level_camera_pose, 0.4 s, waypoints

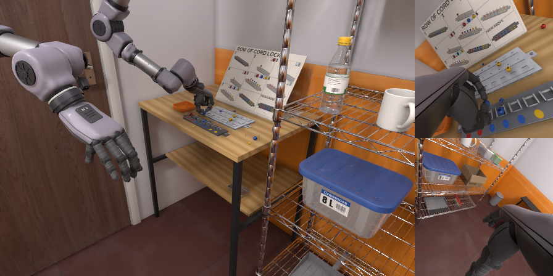R -206 303 479, 0 100 0, 94 0 -35, 96, tips 15 -12 123, 26 105 124, 5 106 125, -16 106 122, -40 102 103. L -17 424 1073, 0 100 0, -63 0 -78, 0, tips 15 -34 109, 22 -55 110, 5 -44 67, -12 -41 59, -27 -39 54. Base. Camera 1273, 0 45 89, 100 1 0
R449576370500600500594500465096t500500500i500500500m500500500r500500500l500500500 L496606518500600500437500422000t500500500i500500500m500500500r500500500l500500500 B500500500

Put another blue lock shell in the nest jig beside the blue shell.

L491610519500600500434500425000t501495498i500505497m500500501
